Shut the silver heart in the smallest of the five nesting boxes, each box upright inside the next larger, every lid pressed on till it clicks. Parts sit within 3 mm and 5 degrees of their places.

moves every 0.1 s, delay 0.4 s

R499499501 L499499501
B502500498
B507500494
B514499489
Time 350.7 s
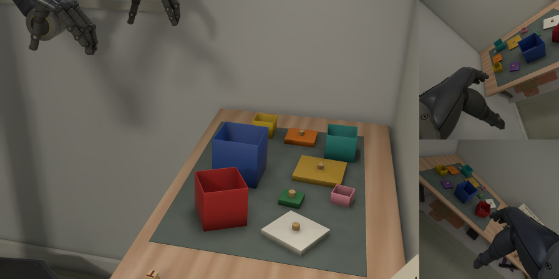C525 R427565499500600500600500491096t515488623i521606624m504606625r487607622l472604602e355560457 L461573593500600500400500509096t515512623i521394624m504394625r487393622l472396602e385578612

L501501500 B521498483
B528497478
B534497473
B539497468
B544496465
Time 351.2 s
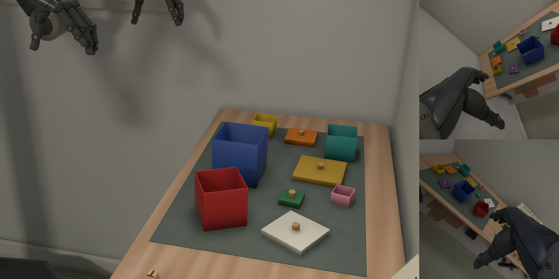C525 R429564495500600500599500488096t515488623i521606624m504606625r487607622l472604602e357560455 L467573588500600500401500512096t515512623i521394624m504394625r487393622l472396602e392578609

B547495462
B550495459
B552495457
B553494457
B553494457
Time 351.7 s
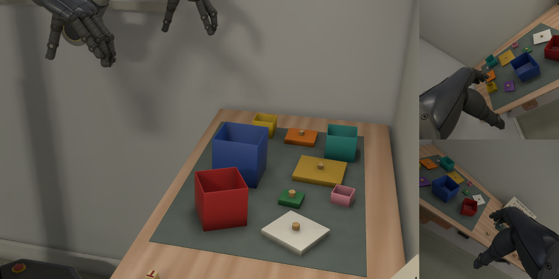C525 R442564476500600500597500476096t515488623i521606624m504606625r487607622l472604602e364560446 L491573564500600500403500524096t515512623i521394624m504394625r487393622l472396602e418578595

B553495457
B552495458
B549495460
B545496463
B541496467
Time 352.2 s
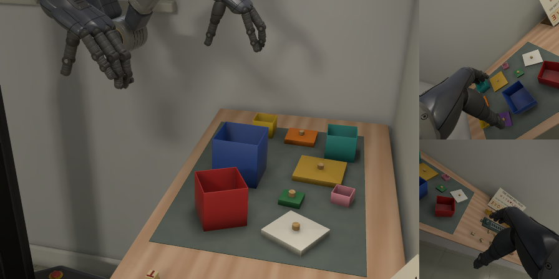C525 R453565449500600500592500460096t515488623i521606624m504606625r487607622l472604602e372560433 L516573528500600500408500540096t515512623i521394624m504394625r487393622l472396602e450578571

B536497471
B531497475
B524498480
B518499485
B511500491
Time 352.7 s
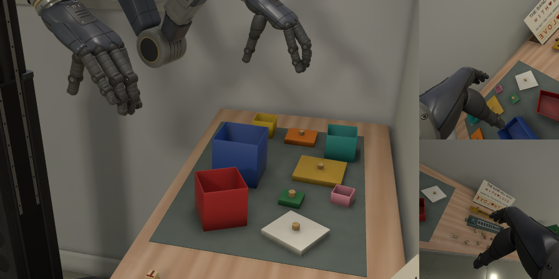C525 R460565426500600500585500448096t515488623i521606624m504606625r487607622l472604602e377560421 L533573495500600500415500552096t515512623i521394624m504394625r487393622l472396602e473578547

hold
hold
hold
hold
hold
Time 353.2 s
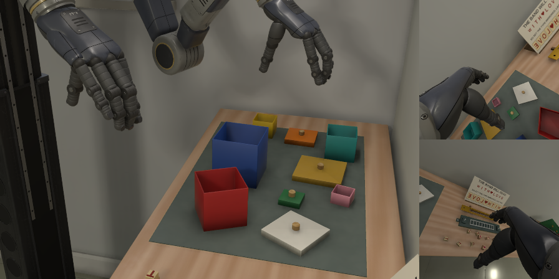C525 R461565418500600500582500443096t515488623i521606624m504606625r487607622l472604602e378560417 L538573483500600500418500557096t515512623i521394624m504394625r487393622l472396602e480578538

hold
Lm500501500
Li498500500m500515500r500508501l500501501
Li496500500m500547485r500538496l502520507
Li495500500m501555465r502563471l505552498
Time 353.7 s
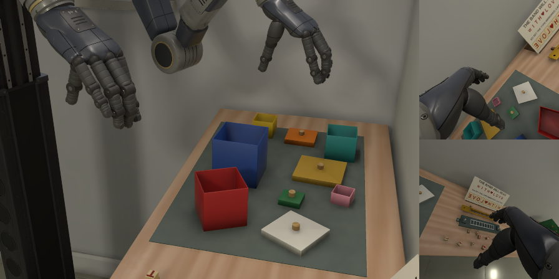C525 R461565418500600500582500443096t515488623i521606624m504606625r487607622l472604602e378560417 L537573484500600500417500557096t515512623i521394624m504394625r487393622l472396602e480578538

Lm502542453r502553450l507562471
Li498500500m502517464r502526452l505541452
Lr501505473l502514462
Ll500500482
hold
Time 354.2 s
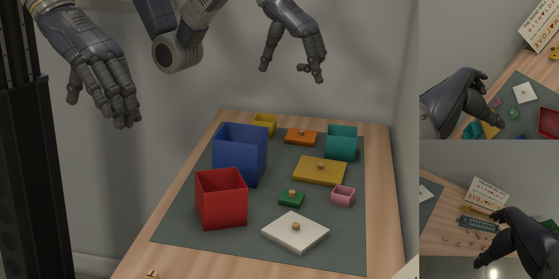C525 R461564418500600500582500443096t515488623i521606624m504606625r487607622l472604602e378560417 L537573484500600500417500556073t515512623i516395624m505452592r489455594l477448600e480578538

L500500504t500492501i500508501r500500498l501499498
L503503509t500488501i500511501
L509507518499499500500t500487501i500513501
L515512528t500487500i500513500
L519516536499498501500t500487500i500514500
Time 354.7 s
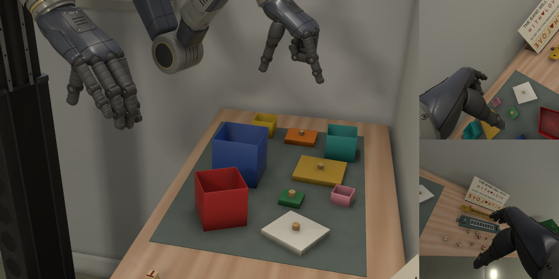C525 R461565418500600500582500443096t515488623i521606624m504606625r487607622l472604602e378560417 L537573484500600500417500557069t515510624i515397624m506456574r490460567l479461560e480578538

L522518541498498501500t500487500i500513500
L523519543498498501500t500496500i500504500
L523520544498498501500t501485499i501514499m500500498r500499498l500500498
L523521543498498501500t500497500i500503500m500501500r500499500l500500499
L523521542499498500500t499497500i499501500l500500501
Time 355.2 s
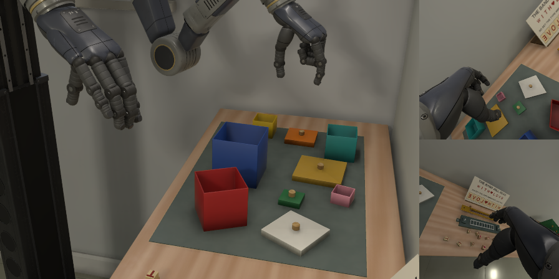C525 R461565418500600500582500443096t515488623i521606624m504606625r487607622l472604602e378560417 L546580500499600498416500554037t515489624i516419625m506456574r490460566l479461560e478582546

L523521542499498500500t499502500m500500501r500500501l500500501
L523522542498498501500
L522523542498498501500
L522523542499498500500
L522524541499498500500
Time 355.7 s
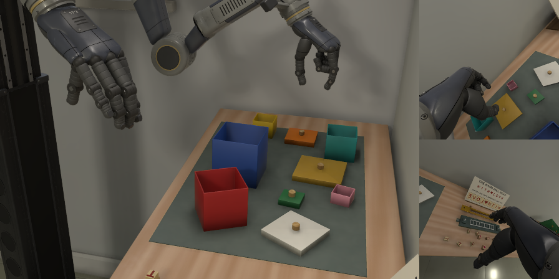C525 R461565418500600500582500443096t515488623i521606624m504606625r487607622l472604602e378560417 L559592523498600495414500551027t515482624i515424625m506457574r490459566l479461560e477584554

L522525540499498500500
L521526540499498500500
L521527539499498500500
L520530537499498500500
L519532535499498500500
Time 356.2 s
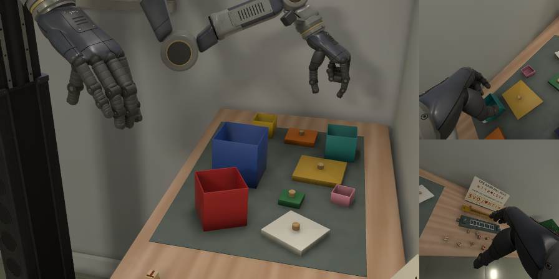C525 R461564418500600500582500443096t515488623i521606624m504606625r487607622l472604602e378560417 L572606546496600492412500548027t515482624i515424625m506456574r490460566l479461560e481583559

L517535533499498500500
L515539529499498500500
L511541522
L506541513500499500500
L502534506
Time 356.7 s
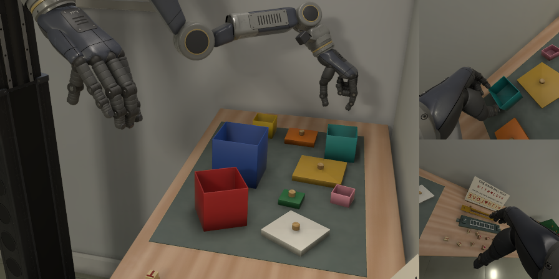C525 R461564418500600500582500443096t515488623i521606624m504606625r487607622l472604602e378560417 L584624566495599489411500545027t515482624i515424625m506456574r490460566l479461560e490578566

L500522501
L499511499
L498504500
hold
hold
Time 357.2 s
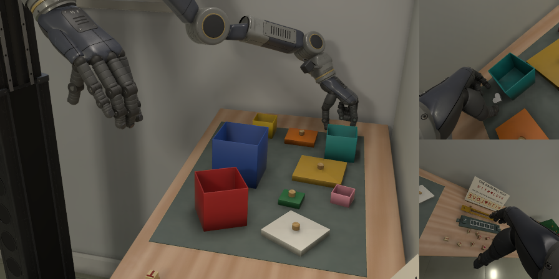C525 R461564419500600500582500443096t515488623i521606624m504606625r487607622l472604602e378560417 L587644572494599488410500544027t515482624i515424625m506456574r490460566l479461560e497571572

hold
hold
hold
L498498500
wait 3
L499504499t500495500i500505500
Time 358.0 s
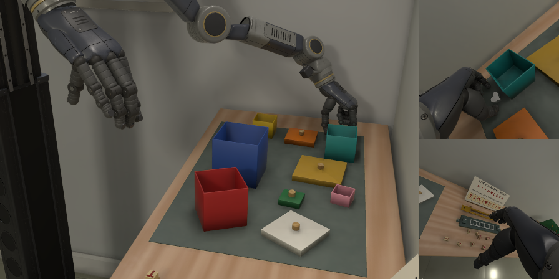C525 R461564418500600500582500443096t515488623i521606624m504606625r487607622l472604602e378560417 L587645572494599489410500544027t515482624i515424625m506456574r490460566l479461560e497571572

L500509498
L501511499t500495500
L500510500t500496500i500505500
L499505500t500497500
Lt500497500i500505500
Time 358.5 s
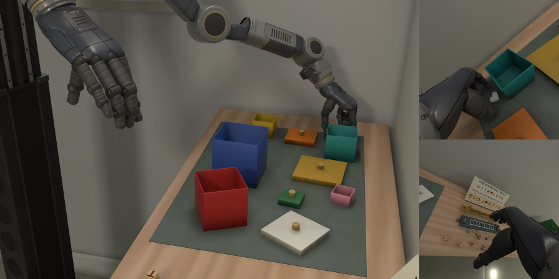C525 R461564418500600500582500443096t515488623i521606624m504606625r487607622l472604602e378560417 L587647572494599489410500544022t515479624i515427625m506456574r490460566l479461560e498570573

Lt500497500i500505500
Lt500496500i500505500
Lt500496500i500505500
Lt500496500i500505500
L498498500t500499500i500502500
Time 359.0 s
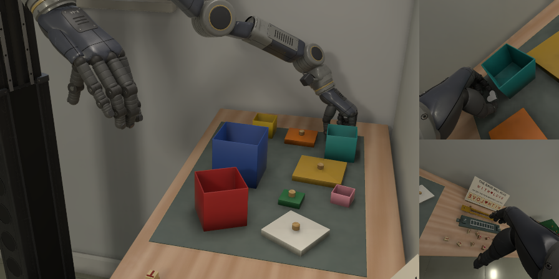C525 R461564418500600500582500443096t515488623i521606624m504606625r487607622l472604602e378560417 L588650572494599489410500544014t515474624i515433625m506456574r490460566l479461560e500568574

L498493500t500497499i500503499m500500498r500500498l500500499
L499486500m500500497r500500497l500500497
L499473499t500495499i501505499m500500497
L498461499m500500497r500500498
L498453497r500499498l501499499
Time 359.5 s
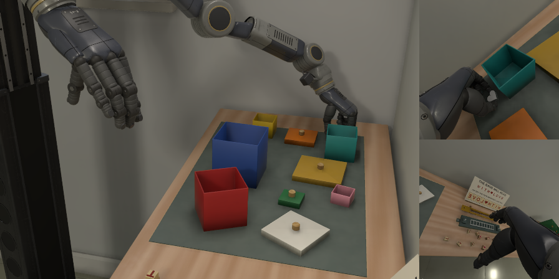C525 R461564418500600500582500443096t515488623i521606624m504606625r487607622l472604602e378560417 L588649572494599489410500544011t515472624i515437626m506456574r490460566l478461559e499569574

L498449495500499500500
L497448492500497500500m500500499
L497449489500496500500
L496451483500495500500
L495454476500493500500
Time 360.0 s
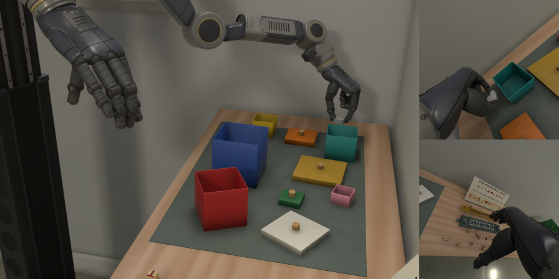C525 R461564418500600500582500443096t515488623i521606624m504606625r487607622l472604602e378560417 L587628570495599489410500543010t515472624i516437626m506456570r490459562l479460556e494575569

L493464466500490501500
L492475458500487501500
L491489453500486500500
L490501451500485500500
L490512452500485500500
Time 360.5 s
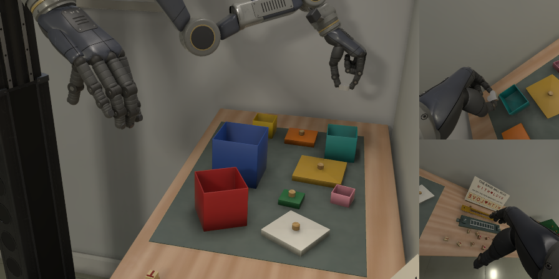C525 R461564418500600500582500443096t515488623i521606624m504606625r487607622l472604602e378560417 L585603558496599489405500531010t515472624i516437626m507456570r490459562l479460556e491577562

L491520454500485500500t502495499l500500499
L491525457500486500500
L492528458500487500500
L492532460499487500500
L492534462499487500500
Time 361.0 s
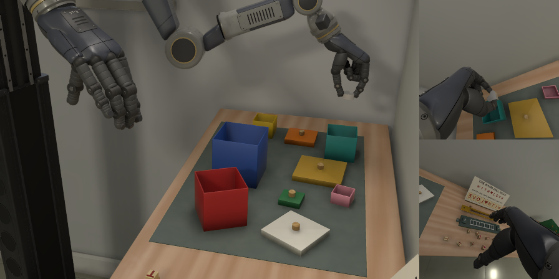C525 R461565418500600500582500443096t515488623i521606624m504606625r487607622l472604602e378560417 L580605532499599489400500503010t515472624i516437626m507456569r490459562l479460556e482581552

L492535465499488500500
L493536467499489499500
L494536472500491499500
L495532478500493500500
L497524486499495500500
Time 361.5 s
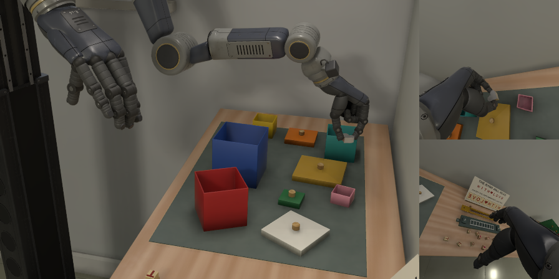C525 R461565418500600500582500443096t515488623i521606624m504606625r487607622l472604602e378560417 L576623510502599489402499479010t516472624i516437626m507456569r490459561l479460555e478581544

L498515494
L499506499
hold
hold
hold
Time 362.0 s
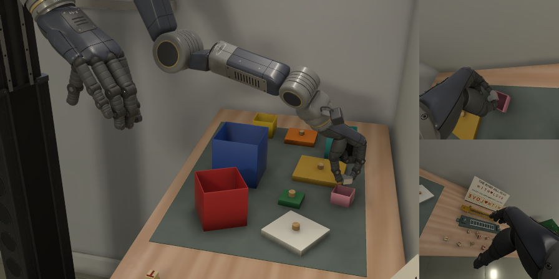C525 R461565418500600500582500443096t515488623i521606624m504606625r487607622l472604602e378560417 L575639499504599488405500468010t516472624i516437626m507456569r490459561l479460555e480578539

hold
hold
L499500502500499500500
L500500502
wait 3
L499500502500499500500
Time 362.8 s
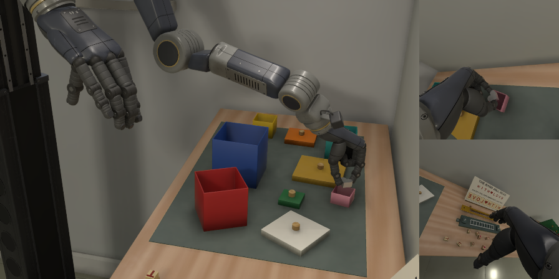C525 R461565418500600500582500443096t515488623i521606624m504606625r487607622l472604602e378560417 L575640499504599488405500468010t516472624i516437626m507456569r490459561l479460555e481578539

L498501502500497500500
L498502503500495500500
L498503503500493500500
L498505502500495500500
L498507502500498500500
L499504502
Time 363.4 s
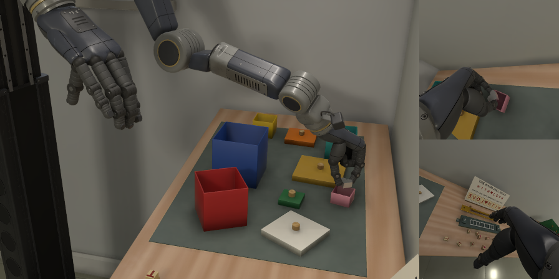C525 R461565418500600500582500443096t515488623i521606624m504606625r487607622l472604602e378560417 L575640499504599489406500465010t516472624i516437626m507456569r490459561l479460555e481578538

hold
Lt499496499
hold
Lt500497499i500503499
Lt501499500i500501500
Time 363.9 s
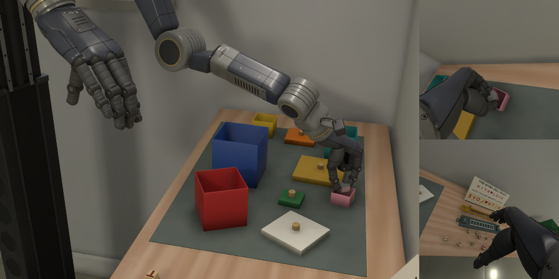C525 R461565418500600500582500443096t515488623i521606624m504606625r487607622l472604602e378560417 L574643500505599489409500459010t516472624i516437626m507456569r490459561l479460555e482577538

Lt501501500i500499500
Lt501502500i500498500
Lt501503500i500497500
L499500501t500506500i500492500m500500501r500500501l500500501
Lt500510500i500488500m500500502r500500502l500500502
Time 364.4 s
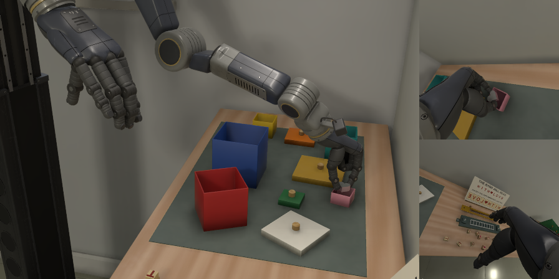C525 R461565418500600500582500443096t515488623i521606624m504606625r487607622l472604602e378560417 L574643500505599489409500459011t515472624i515437626m507456569r490459561l479460555e482577538

Lt499507500m500501503r500501503
Lm500501503r500501503l500500502
Lr500500502
Lm500500502r500500502
Lr500500501l500501501
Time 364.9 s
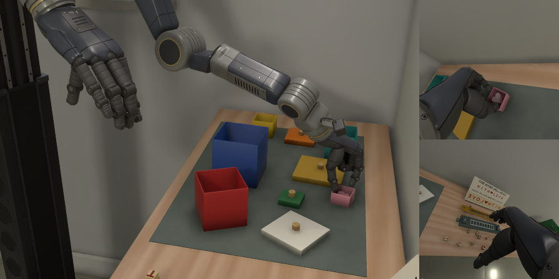C525 R461565418500600500582500443096t515488623i521606624m504606625r487607622l472604602e378560417 L574643500505599489409500459024t516480624i516427626m507456571r490459563l478460557e482577538

L500498501
L500495501
L499492501l501500501
L499491501
L499491501
L499494501
hold
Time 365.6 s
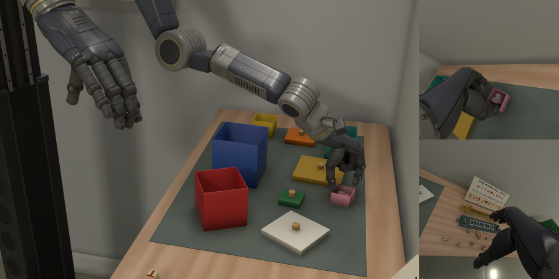C525 R461565418500600500582500443096t515488623i521606624m504606625r487607622l472604602e378560417 L574642500505599489409500459027t515483624i515424626m507457574r490460566l478461559e482577538

hold
L497495501t500496500i500504500
L492490500i500505499m500500499r500500499l500500499
L480489499502501501500i500504500m500499500r499500500l500501500
L468491498504501501500t500497499i500504499m500500499r500500499l500500499
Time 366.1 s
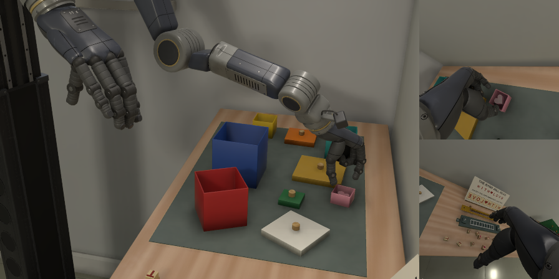C525 R461565418500600500582500443096t515488623i521606624m504606625r487607622l472604602e378560417 L574639500505599489409500459027t515483624i515424626m507457574r490460566l479461560e481577538

L458496498505502502500t500497500i500503500m500500498r500500498l500500498
L454502497505502502500t499500500i500499500m500500501r500500501l501500500
L457509498505502502500t500501500r500500501l500500501
L465513499504502502500t500501500i499498500
L478513499502501502500
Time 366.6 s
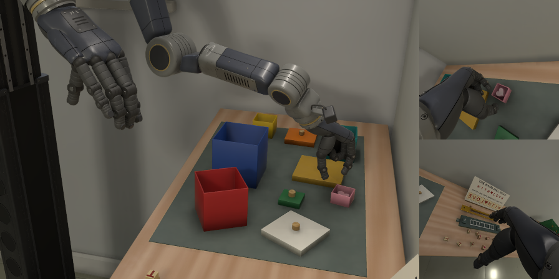C525 R461565418500600500582500443096t515488623i521606624m504606625r487607622l472604602e378560417 L564635499504600493408500460020t515478624i516429625m507457574r490460565l479461559e472583541

L490511500
L496506501
L499501501
hold
hold
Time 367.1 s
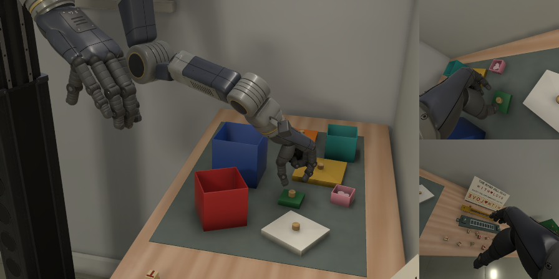C525 R461565418500600500582500443096t515488623i521606624m504606625r487607622l472604602e378560417 L545640498500600500407500463021t515478624i515428625m507456575r490460566l478461560e463587544

L500504500t500495500i500505500
L501509500
L501511500i500505500
L500510500500500500500t500496500i500505500
L499506501i500505500
Lt500497500i501505500
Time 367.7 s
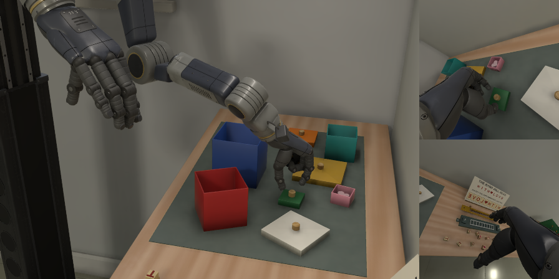C525 R461565418500600500582500443096t515488623i521606624m504606625r487607622l472604602e378560417 L545643497500600500407500463018t515476624i515430625m507456575r490460566l478461560e464587544

Lt500496500i501506500
Li501506500
Lt500496500i501506500
Lt500501500i501507500
L500500501i501507500
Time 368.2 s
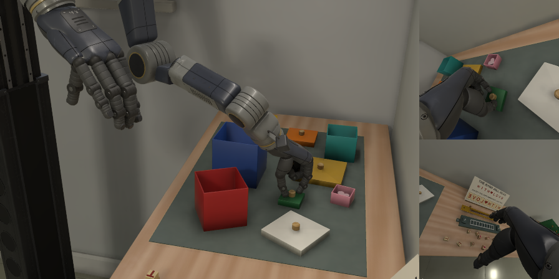C525 R461565418500600500582500443096t515488623i521606624m504606625r487607622l472604602e378560417 L545646497500600500407500463009t515471624i515436626m507456575r490460566l478461560e464587544

L500495501t500498500i500504499
L503489501t501491498i501506497m500500498r500500499l500500499
L514481501500502500500t501488497i501506497m500500497r500500497l501500497
L527476502500503500500t501488497i501508497m500500497
L538477502500504500500t500491498m500500497r500500497l501499497
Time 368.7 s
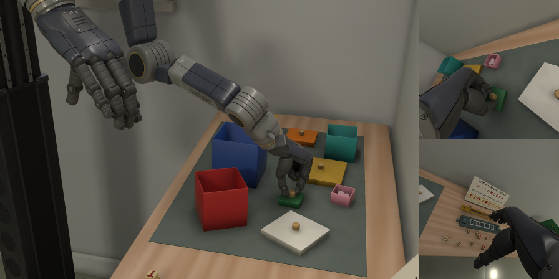C525 R461565418500600500582500443096t515488623i521606624m504606625r487607622l472604602e378560417 L545646497500600500407500463006t515471625i516443627m507456575r490460566l478461560e464587544

L544482502500504500500m500500497r500500497l500500498
L544488503500504500500m500500497l500500498
L539495503500504500500m500500497r500500497l500500498
L525502502499503499500
L512506501m500500497r500499498l500499498
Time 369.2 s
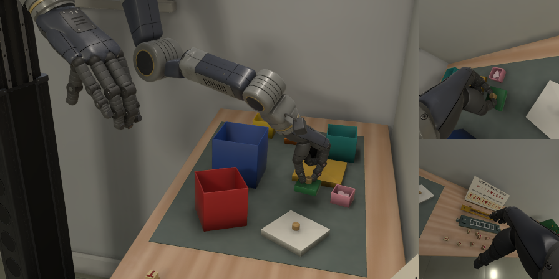C525 R461564418500600500582500443096t515488623i521606624m504606625r487607622l472604602e378560417 L559636497500600500405500468004t515468624i516442626m507456571r490460562l479460556e474582539

L503505501
hold
Lm500499498r500499499l500499499
hold
L499500501
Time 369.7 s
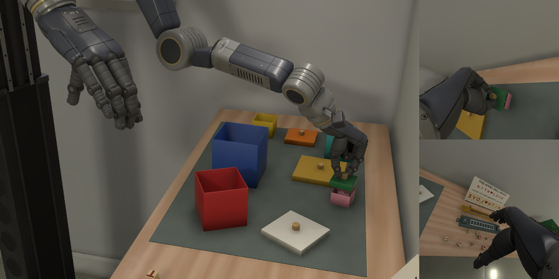C525 R461565418500600500582500443096t515488623i521606624m504606625r487607622l472604602e378560417 L574636498500600500404500472004t515468624i516442626m507456567r490460559l478460553e483575536

L499505501
L499510501
L500511501
L500509501
L499505501
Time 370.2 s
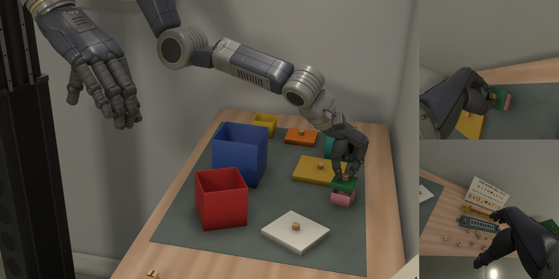C525 R461565418500600500582500443096t515488623i521606624m504606625r487607622l472604602e378560417 L574637498500600500404500472005t515468624i516442626m507455564r490458558l478459552e483575536

L499501502
hold
hold
L499504501
L499509501
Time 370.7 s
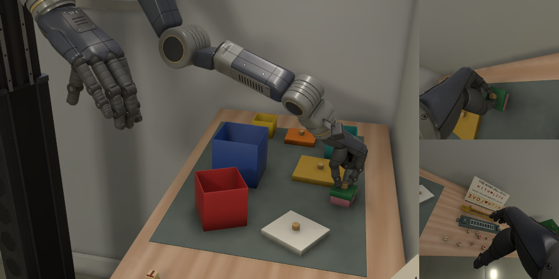C525 R461565418500600500582500443096t515488623i521606624m504606625r487607622l472604602e378560417 L574641498500600500404500472005t515468624i516442626m507455564r490458558l478459552e484575536

L500511501
L498514502
hold
hold
L498507502
L498502502
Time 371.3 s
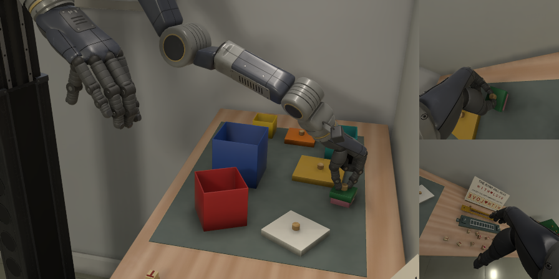C525 R460564418500600500582500443096t515488623i521606624m504606625r487607622l472604602e378560417 L574642498501600499404501472005t514469625i516443626m507455564r490458558l478459552e486573535

L498499502
L497496502
L497491502
L498486504
L494479514
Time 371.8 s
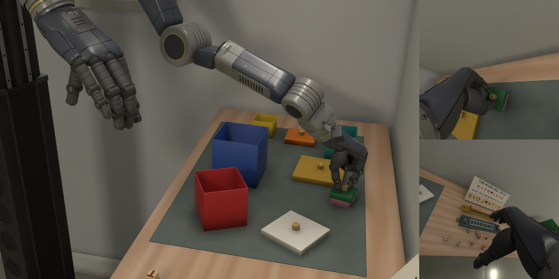C525 R461565418500600500582500443096t515488623i521606624m504606625r487607622l472604602e378560417 L575642498500600499404500472005t514469625i516443626m507455564r490458558l478459552e485574536

L490475526500499500500
L485476537500498500500
L483479544500497500500
L482483547500497500500
L482487547500497501500
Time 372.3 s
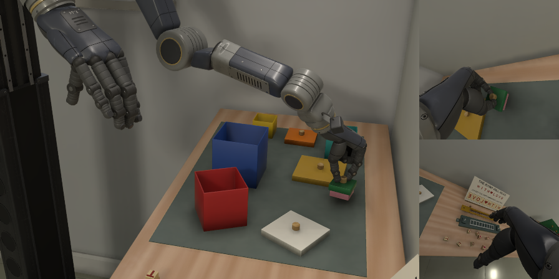C525 R461565418500600500582500443096t515488623i521606624m504606625r487607622l472604602e378560417 L573635502500600500404500472005t514469625i516443626m507455564r490458558l478459552e479580540

L482489548501497501500
L482490548501497500500
L481492548500497500500
L481493549500497500500
L481495549500497500500
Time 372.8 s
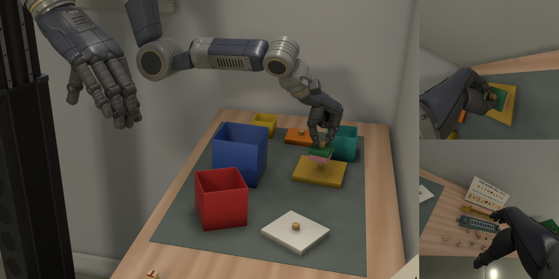C525 R461564418500600500582500443096t515488623i521606624m504606625r487607622l472604602e378560417 L563626526500600499406500467005t514469625i516443626m507455564r490458558l478459552e466588552

L481496549500497500500
L481497548500498500500
L481498548500498500500
L481500549500497500500
L482502548500497500500
